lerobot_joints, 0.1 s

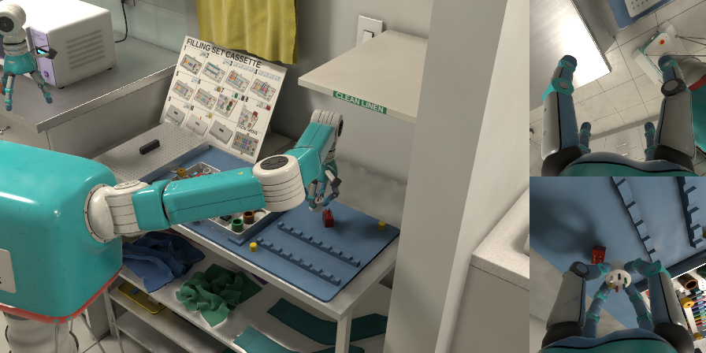R joints 82 96 -78 81 -72 88 98, 447 -572 840, -3 5 -100, 10 99 5, 27, tips 0 -20 122, 21 0 122, 0 20 122, -20 0 123. L joints 100 69 -50 106 -65 114 -22, 410 249 1010, 0 0 -100, 0 -100 0, 126, tips 0 73 123, 73 0 123, 0 -73 123, -73 0 123. Torso joints 265. Base. Camera -861 -922 1789, 78 29 -55, 35 -94 0
{"right_j1.pos": 82.0, "right_j2.pos": 96.4, "right_j3.pos": -78.0, "right_j4.pos": 80.8, "right_j5.pos": -72.3, "right_j6.pos": 87.8, "right_j7.pos": 97.8, "right_grip.pos": 22, "right_thumb_x.pos": 0.0, "right_thumb_y.pos": -20.2, "right_thumb_z.pos": 122.4, "right_index_x.pos": 20.9, "right_index_y.pos": 0.0, "right_index_z.pos": 122.4, "right_middle_x.pos": 0.0, "right_middle_y.pos": 20.4, "right_middle_z.pos": 122.0, "right_ring_x.pos": -19.6, "right_ring_y.pos": 0.0, "right_ring_z.pos": 122.8, "left_j1.pos": 100.5, "left_j2.pos": 68.7, "left_j3.pos": -50.4, "left_j4.pos": 106.2, "left_j5.pos": -65.0, "left_j6.pos": 113.9, "left_j7.pos": -21.9, "left_grip.pos": 100, "left_thumb_x.pos": 0.0, "left_thumb_y.pos": 72.7, "left_thumb_z.pos": 123.1, "left_index_x.pos": 72.8, "left_index_y.pos": 0.0, "left_index_z.pos": 123.1, "left_middle_x.pos": 0.0, "left_middle_y.pos": -72.8, "left_middle_z.pos": 123.1, "left_ring_x.pos": -72.8, "left_ring_y.pos": 0.0, "left_ring_z.pos": 123.1, "t1.pos": 265.4, "forward.pos": 0.0, "left.pos": 0.0, "turn_left.pos": 0.0}

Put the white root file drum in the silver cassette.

{"right_j1.pos": 82.6, "right_j2.pos": 95.0, "right_j3.pos": -76.0, "right_j4.pos": 89.6, "right_j5.pos": -71.3, "right_j6.pos": 89.6, "right_j7.pos": 95.1, "right_grip.pos": 10, "right_thumb_x.pos": 0.0, "right_thumb_y.pos": 0.3, "right_thumb_z.pos": 110.9, "right_index_x.pos": -8.6, "right_index_y.pos": 0.0, "right_index_z.pos": 104.9, "right_middle_x.pos": 0.0, "right_middle_y.pos": -6.1, "right_middle_z.pos": 106.0, "right_ring_x.pos": 10.9, "right_ring_y.pos": 0.0, "right_ring_z.pos": 103.8, "left_j1.pos": 100.5, "left_j2.pos": 68.8, "left_j3.pos": -50.4, "left_j4.pos": 106.3, "left_j5.pos": -65.0, "left_j6.pos": 113.9, "left_j7.pos": -21.9, "left_grip.pos": 100, "left_thumb_x.pos": 0.0, "left_thumb_y.pos": 72.7, "left_thumb_z.pos": 123.1, "left_index_x.pos": 72.8, "left_index_y.pos": 0.0, "left_index_z.pos": 123.1, "left_middle_x.pos": 0.0, "left_middle_y.pos": -72.8, "left_middle_z.pos": 123.1, "left_ring_x.pos": -72.8, "left_ring_y.pos": 0.0, "left_ring_z.pos": 123.1, "t1.pos": 265.4, "forward.pos": 0.0, "left.pos": -0.1, "turn_left.pos": 0.0}
